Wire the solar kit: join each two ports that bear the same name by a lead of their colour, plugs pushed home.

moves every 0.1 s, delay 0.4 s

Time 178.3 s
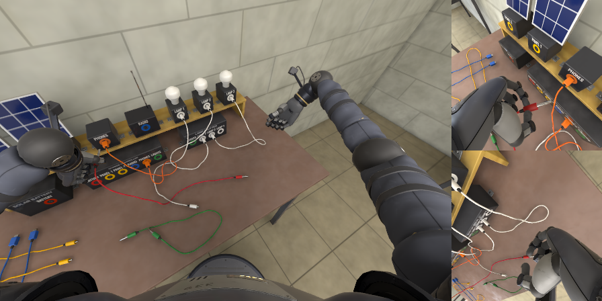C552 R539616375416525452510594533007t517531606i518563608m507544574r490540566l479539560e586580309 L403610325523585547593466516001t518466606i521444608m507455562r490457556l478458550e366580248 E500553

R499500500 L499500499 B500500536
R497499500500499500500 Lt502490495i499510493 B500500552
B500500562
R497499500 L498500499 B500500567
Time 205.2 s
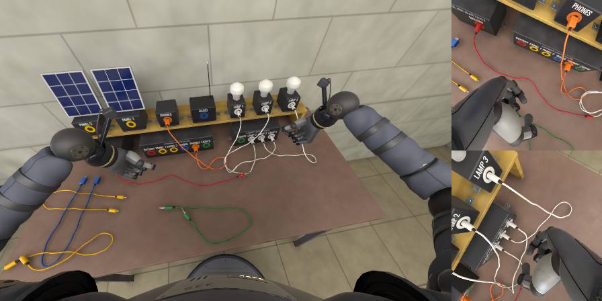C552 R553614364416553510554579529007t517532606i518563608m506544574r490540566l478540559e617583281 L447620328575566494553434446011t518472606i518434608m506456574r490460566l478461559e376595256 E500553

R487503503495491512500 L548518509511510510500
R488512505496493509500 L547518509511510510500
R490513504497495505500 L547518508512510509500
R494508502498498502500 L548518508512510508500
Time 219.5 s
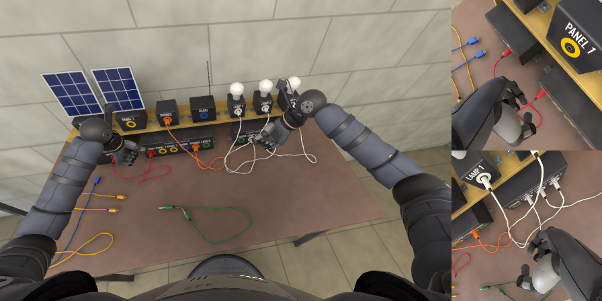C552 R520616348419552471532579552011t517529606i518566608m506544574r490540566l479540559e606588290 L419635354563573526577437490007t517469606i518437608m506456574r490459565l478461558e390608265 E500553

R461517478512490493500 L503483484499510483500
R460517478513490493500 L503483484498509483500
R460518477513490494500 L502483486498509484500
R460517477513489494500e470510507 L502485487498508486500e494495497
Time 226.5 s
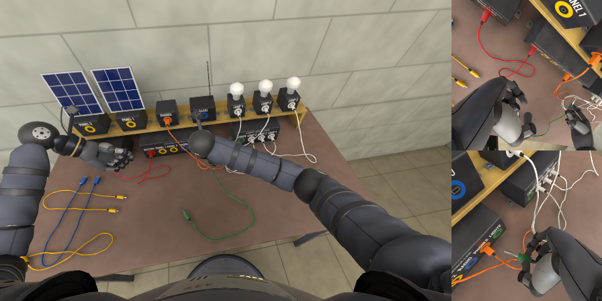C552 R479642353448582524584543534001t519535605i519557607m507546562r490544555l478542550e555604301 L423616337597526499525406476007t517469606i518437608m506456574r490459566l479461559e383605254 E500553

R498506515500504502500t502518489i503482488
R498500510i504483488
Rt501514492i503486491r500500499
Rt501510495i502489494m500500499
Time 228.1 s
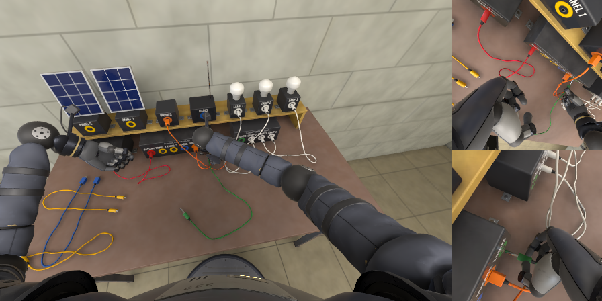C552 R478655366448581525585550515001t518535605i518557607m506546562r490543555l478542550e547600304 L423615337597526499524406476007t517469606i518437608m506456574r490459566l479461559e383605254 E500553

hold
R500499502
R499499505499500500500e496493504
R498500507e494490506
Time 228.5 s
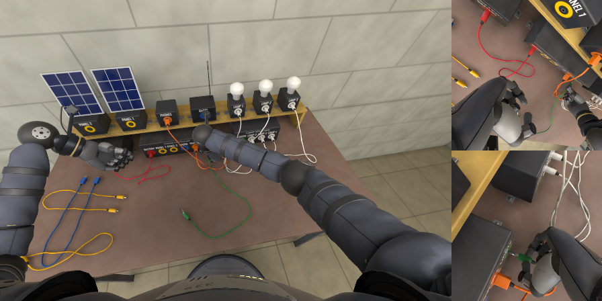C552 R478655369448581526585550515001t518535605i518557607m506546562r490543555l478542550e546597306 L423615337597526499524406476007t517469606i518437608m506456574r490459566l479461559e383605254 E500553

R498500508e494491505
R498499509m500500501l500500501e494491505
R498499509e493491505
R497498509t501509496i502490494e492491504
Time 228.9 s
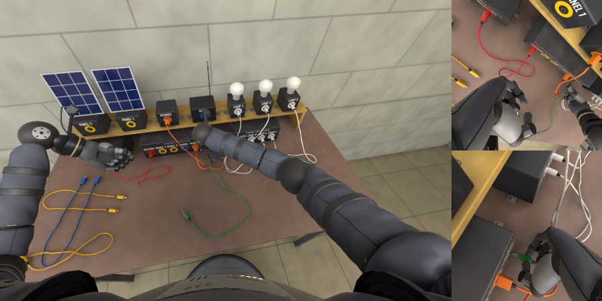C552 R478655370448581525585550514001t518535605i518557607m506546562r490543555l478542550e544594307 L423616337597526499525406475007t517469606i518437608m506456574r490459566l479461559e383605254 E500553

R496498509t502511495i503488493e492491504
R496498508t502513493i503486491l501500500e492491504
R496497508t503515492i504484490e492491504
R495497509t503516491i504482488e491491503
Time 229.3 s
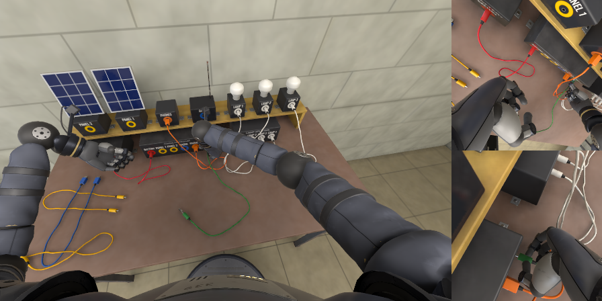C552 R477655374448582525585550514001t517535605i518557607m506546563r490543555l478542551e542591309 L423616337597526499525406475007t517469606i518437608m506456574r490459566l479461559e383605255 E500553

R495497511t503517489i504481487e491491503
R495496511 L499502502499500499500
Rt504517490 L499502503
hold
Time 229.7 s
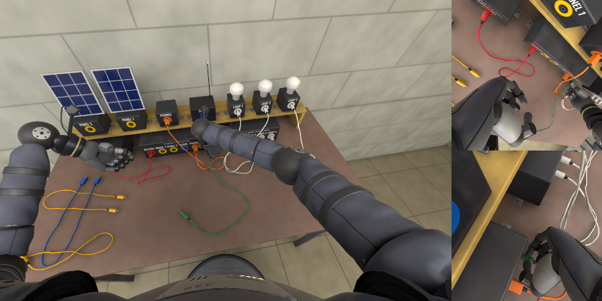C552 R476655375448582525585550514000t517536605i518558607m506546563r490543555l478542551e540589311 L423615337597526499525406475007t517469606i518437608m506456574r490459566l479461559e383605255 E500553

hold
R498498503
R501499497500500500500
R501500497
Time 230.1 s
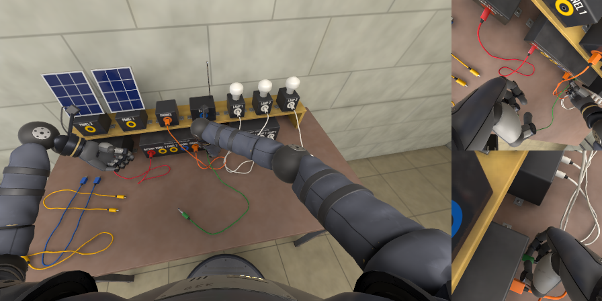C552 R476655376448582525585550513000t515537604i518558607m506546563r490543555l478542551e539588311 L423615337597525499524406476007t517469606i518437608m506456574r490459566l479461559e383605255 E500553

R500499499
R497498504
R495497509t502513492i503485491
R497498506t501504498i501494498
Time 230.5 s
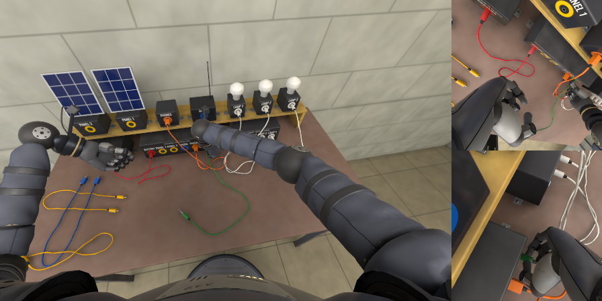C552 R477655374448582525585550513000t517536605i519558607m506546563r490543555l478542551e542588310 L423616337597525498524406476007t517469606i518437608m506456574r490459566l479461559e384605254 E500553

R499499501t501499500i501500500
R500500500t501497501i500501500
Rt501496501i500502499
hold
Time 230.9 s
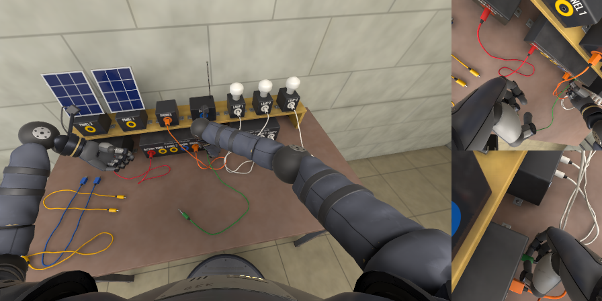C552 R476655376448582525586550513000t516537605i518558608m506546563r490543555l478542551e539588311 L423615337597525499524406476007t517469606i518437608m506456574r490459566l479461559e383605255 E500553

Rt500498500i500501500
Rt500500499i500501500
hold
R502495498
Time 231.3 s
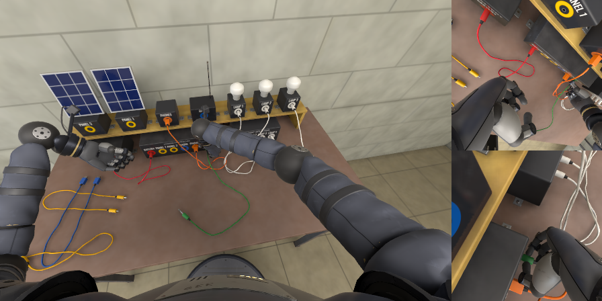C552 R477655375448582525585550513006t517532606i518561607m506546563r490543555l478542551e541588310 L423616337597525498524406476007t517469606i518437608m506456574r490459566l479461559e383605254 E500553

R506485497500499500500m500500501r500499501l500500501
R510476488501497498500t500500501m500499503r500499502
R511472474502494496500m500499504l500500502e531494507
R511475461503490494500t500496501i499503500m500499506r500497504l501498505e533495505
R509481452504487492500m500499507r500498506l501499503e528498502
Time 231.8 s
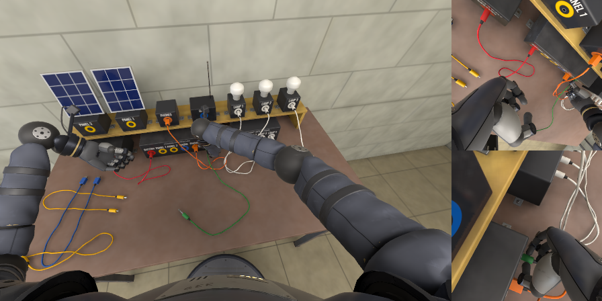C552 R477653374448582525585550513007t517532605i518562607m506546563r490543555l478542551e544588311 L423616337597525498524406476007t517469606i518437608m506456574r490459566l479461559e384605254 E500553

R506487447504486491500r500499504l501498505e521500500
R504489446504486492500r500500502e514500499
R499491447505485492500m500500502r500500502e506500499
R494494448506484492500m500500502r500500502l500500502e497500500
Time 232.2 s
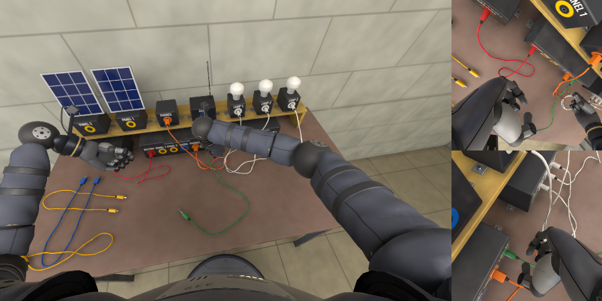C552 R481642362451584522586544525009t517530606i518564607m506544569r490541559l478541555e557586313 L423616337597525498524406476007t517469606i518437608m506456574r490459566l479461559e383605254 E500553

R487497449506483493500r500500502e488501501
R482498452506482494500r500500502e482501500
R480500454506482494500e477502499
R480501455506482494500e475504497
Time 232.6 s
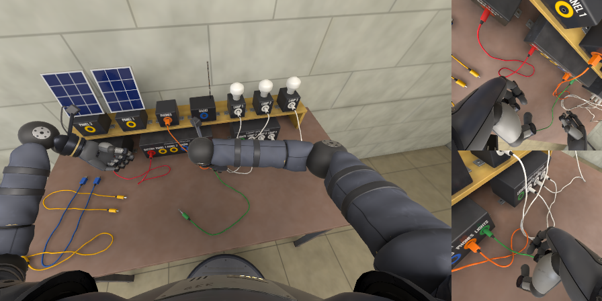C552 R482638339457588519583530546011t517528606i517565608m506543573r490540563l479539558e560586313 L423616337597525498524406476007t517469606i518437608m506456574r490459566l479461559e383605255 E500553

R481505455507483495500e475517489
R482512456508485496500e477532478
R486521462508491496500e481540471
R492531472507498496500e486540467
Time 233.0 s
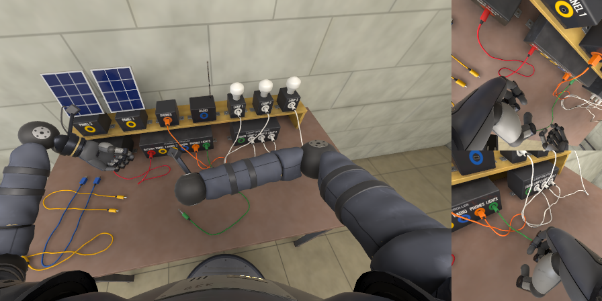C552 R475637319461590517570518569011t517528606i517565608m506543574r490540566l478539560e551587312 L423616337597525498524406476007t517469606i518437608m506456574r490459566l479461559e384605254 E500553

R496533483505501497500e494534470
R498527492503500499500e502525477
R500517498e505514486
R501508500e504506495
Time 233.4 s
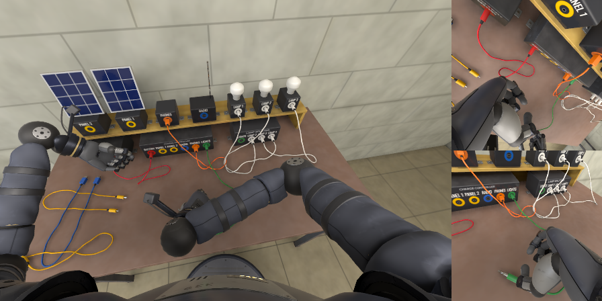C552 R468644302464591521558505582011t517528606i517565608m506543574r490540566l478539560e542602301 L423616337597525498524406476007t517469606i518437608m506456574r490459566l479461559e384605255 E500553

hold
hold
hold
R498505502500502500500e499506492
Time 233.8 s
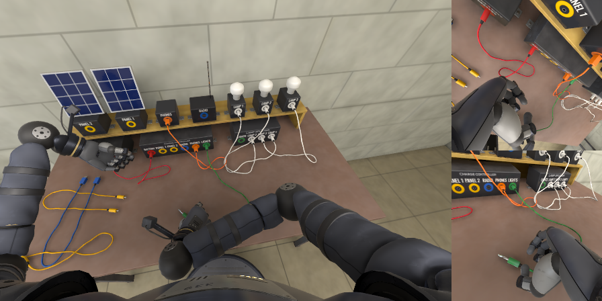C552 R467654298466591524558500581011t517528606i517565608m506543574r490540566l478539560e543609295 L423616337597525498524406476007t517469606i518437608m506456574r490459566l479461559e384605255 E500553

R495510504500503500500e497512485
R492514505501504500500e495515481
R492515505501505500500e494514480
R494513504e496511484
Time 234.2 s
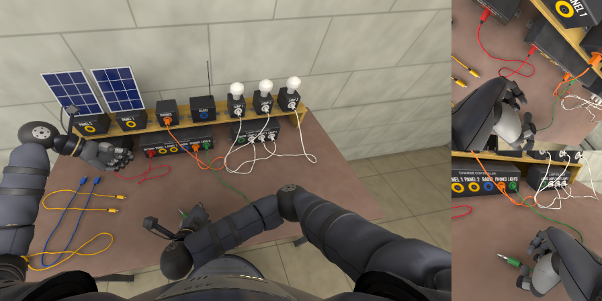C552 R467654299466591524558500581011t517528606i517565608m506543574r490540566l478539560e543610293 L423615337597525498524406476007t517469606i518437608m506456574r490459566l479461559e384605255 E500553

R497510502500501500500e499507489
R499506501500501500500e500506491
R500504501e501505493
Re501503496
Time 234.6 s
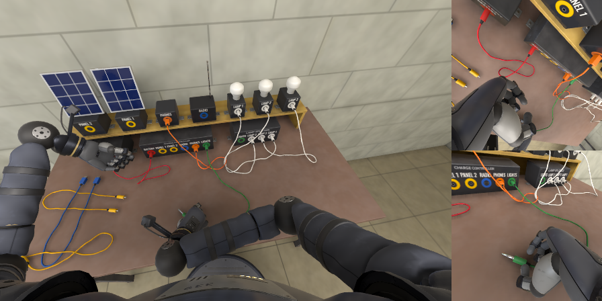C552 R464660301468591527563500577011t517528606i517565608m506543574r490540566l478539560e541616286 L423615337597525498524406476007t517469606i518437608m506456574r490459566l479461559e384605255 E500553

hold
hold
Rt500504500i500496500
hold
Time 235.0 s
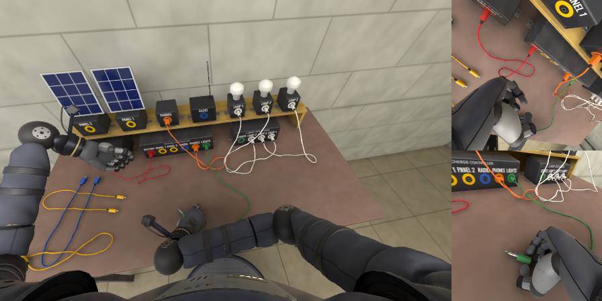C552 R463663301468591527564500577011t517528606i517565608m506543574r490540566l478539560e541618283 L423615337597525499524406476007t517469606i518437608m506456574r490459566l479461559e383605255 E500553

Rt500504500i500495500
Ri500495500
Rt500502500i501495500
Rt500502500i501495500
Rt500498500i500499500
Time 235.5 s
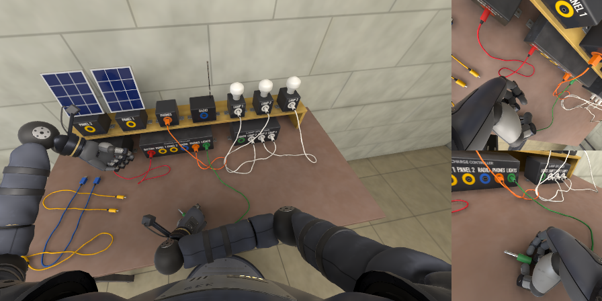C552 R464663301468591527564500577006t517531606i518562608m506543574r490540566l478539560e541618283 L423616337597525498524406476007t517469606i518437608m506456574r490459566l479461559e383605255 E500553

Rt501507497i501493496m500500499r500500499l501500499
Rt502515492i503486491m500500497r500500497l501500497
Rt503521488i504482487
Rt502515491i503486491m500500497r500500497l501500497
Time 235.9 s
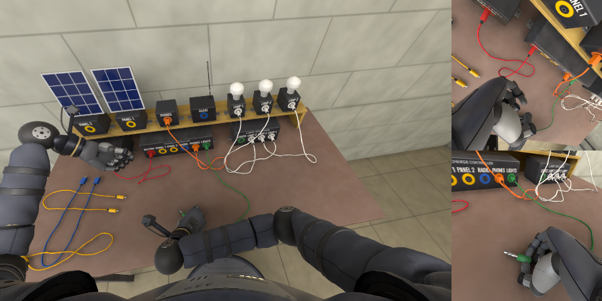C552 R464663301468591527564500577003t517533606i519558608m506543574r490540566l478539560e541618283 L423616337597525498524406476007t517469606i518437608m506456574r490459566l479461559e383605255 E500553

Rt501513494i502488494m500500497r500500497
Rt501509496i502491496m500500497l500500498
Ri500490495m500500497r500500497l500500498
Rm500500497l500500498
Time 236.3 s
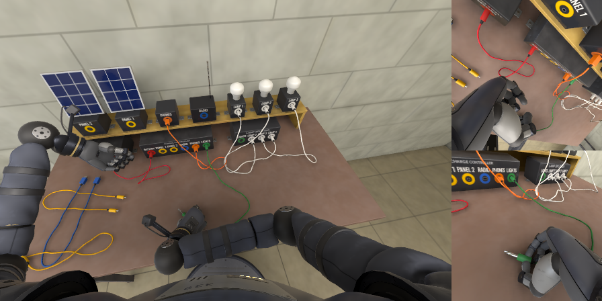C552 R464663301468591527564500577000t518535605i519557607m506543571r490540563l479539557e541618283 L423616337597525498524406476007t517469606i518437608m506456574r490459566l479461559e384605255 E500553

Rm500500497r500501497l500501498
hold
Ri501491495m500501498l500501498
R500498499
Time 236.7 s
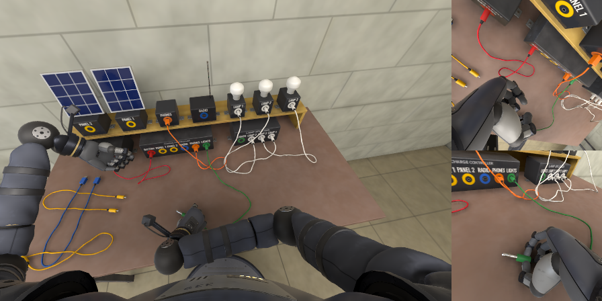C552 R464663301468591527564500577000t517535606i521557608m506543568r490540560l479539555e541618283 L423615337597525499524406476007t517469606i518437608m506456574r490459566l479461559e384605255 E500553

R500490499m500501498r499501499l500501499e501503496
R501479501500499500500e503505493
R504467503500495500500e509506493
R508459507500491500500r500502499e516506493
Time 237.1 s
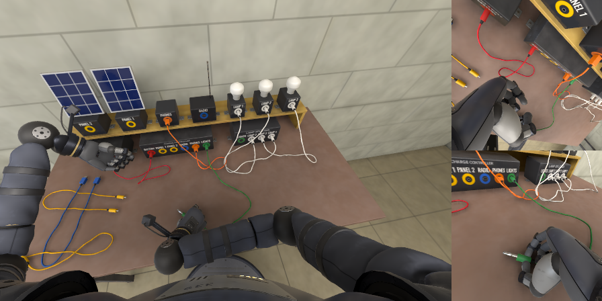C552 R464663301468591527564500577001t518535606i520557608m506544564r490541557l478541552e541618283 L423616337597525498524406476007t517469606i518437608m506456574r490459566l479461559e383605255 E500553

R517460512500489500500t502511494i501490494e524505495
R527466516501492500500t502513493i501488493e531500504
R536479519501501500500t502515491i501486491e532498507
R542491521501509500500t503517490i502484490e531499504
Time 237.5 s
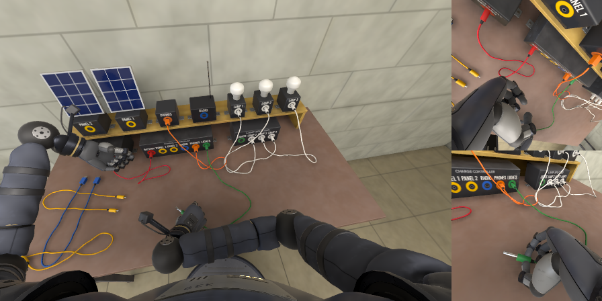C552 R464654302467591526562500579001t518535606i520557608m506545563r490541556l478541551e543619281 L423615337597525498524406476007t517469606i518437608m506456574r490459566l479461559e384605255 E500553

R544498521500512500500t503519488i502482488e531499500
R544500520500513500500t503515491i503486492l500501499e531498498
R544500520500513500500t502510495i502491495m500501499r500501499e530497497
R545500520500513500500t501509495e530497497
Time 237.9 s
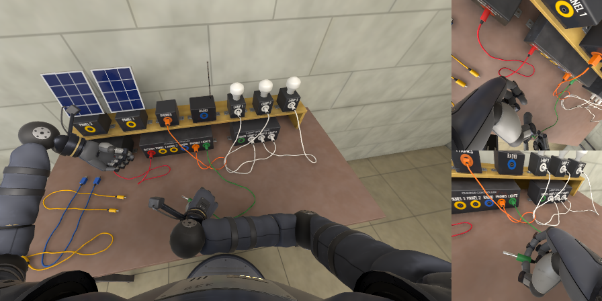C552 R475641308465591523554500584001t518535606i520556608m506545563r490543556l478542551e554620281 L423616337597525498524406476007t517469606i518437608m506456574r490459566l479461559e383605255 E500553

R545500520500513500500e530496496
R544500520500513500500i501491495m500500501e528495495
R542502522500513500500e525494496
R539505526500514499500e519495497
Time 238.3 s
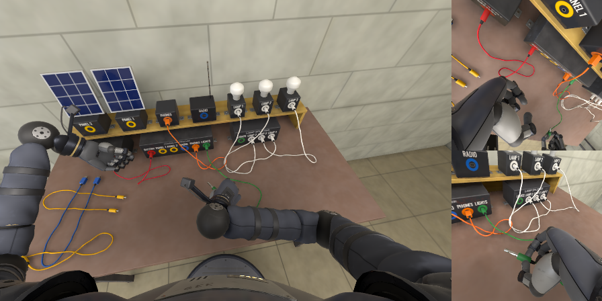C552 R494640317469591529569500573001t519535606i519556608m506545562r490543555l478542550e568619280 L423616337597525499524406476007t517469606i518437608m506456574r490459566l479461559e384605255 E500553

R530510532500515499500e507497501
R519515538501517500500e493499506
R509520542501517500500e481501511
R501521543500516500500t501512494i502489494r500499501l501499501e473500514
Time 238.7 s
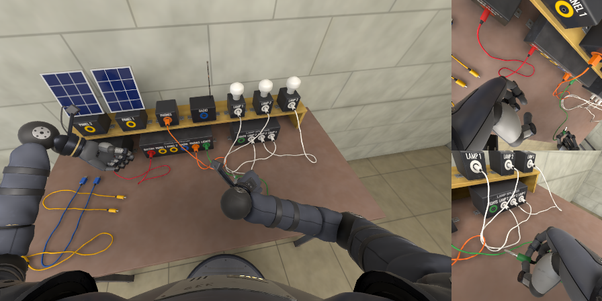C552 R515640327476591535583501556001t519535606i519556608m506546563r490544555l478543550e582617278 L423615337597525499524406476007t517469606i518437608m506456574r490459566l479461559e383605255 E500553

R498520544500514500500t501514492i503487492e468498517
R496518544500512500500t501516491i503485491e470492521
R495513541501509500500t502518489i504484489e473489523
R494507537501505500500t502520488i504482488
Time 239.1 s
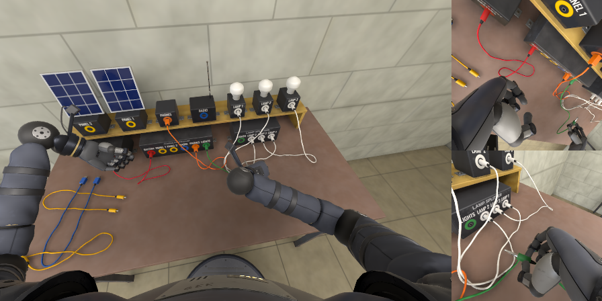C552 R523646342484591539593500537001t519535606i519556608m506546563r490544555l478543550e578616280 L423615337597525499524406476007t517469606i518437608m506456574r490459566l479461559e383605255 E500553

R495504529500502500500t502521487i504481487
R496502519500501500500
R498501509t502520487
Rt501516490i503484490m500500499r500501499l500500499
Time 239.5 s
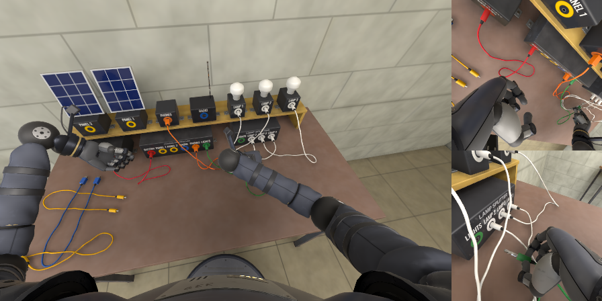C552 R522655362492591542598500518001t519535606i519556608m506546563r490543556l478542551e564613291 L423616337597525499524406476007t517469606i518437608m506456574r490459566l479461559e384605254 E500553

Rt501512493i502488493l500501499
Rt501509495i502491495
hold
hold
